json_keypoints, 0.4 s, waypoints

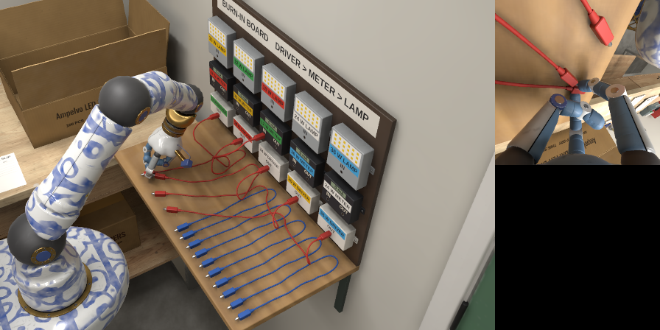R 391 214 12, -42 15 -89, -84 30 45, 18, tips 0 27 99, 12 3 143, -11 2 143. Base. Camera 25 -831 1053, 40 61 -68, 85 -53 2
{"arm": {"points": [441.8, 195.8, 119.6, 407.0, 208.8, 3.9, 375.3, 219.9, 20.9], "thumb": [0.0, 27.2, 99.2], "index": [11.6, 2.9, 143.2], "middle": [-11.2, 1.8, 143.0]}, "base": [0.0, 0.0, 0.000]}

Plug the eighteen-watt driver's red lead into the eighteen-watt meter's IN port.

{"arm": {"points": [442.0, 207.2, 187.5, 415.7, 216.9, 70.2, 400.1, 231.9, 77.2], "thumb": [0.0, 27.0, 99.2], "index": [-1.5, 0.8, 137.0], "middle": [1.7, -0.3, 136.3]}}
